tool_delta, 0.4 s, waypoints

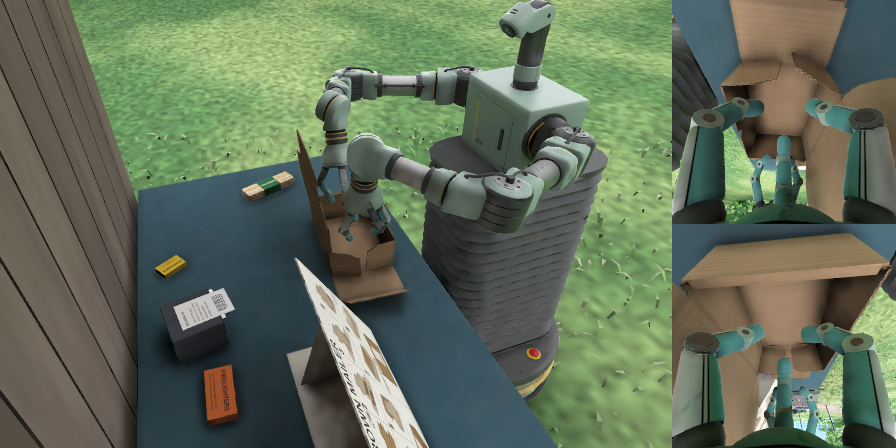R -6 742 1086, 8 92 -37, 93 -21 -31, 46, tips 0 -33 144, 26 15 143, -26 15 143. L 34 720 926, -5 97 23, -67 14 -73, 53, tips 0 36 145, 29 -17 145, -29 -17 144. Base. Camera 853, -2 61 79, 100 3 0

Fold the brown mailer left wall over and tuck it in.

R501500537497498492522t500491501i511506502m489506502 L562543494505497450503t500501494i503498493m497498494 B500500500
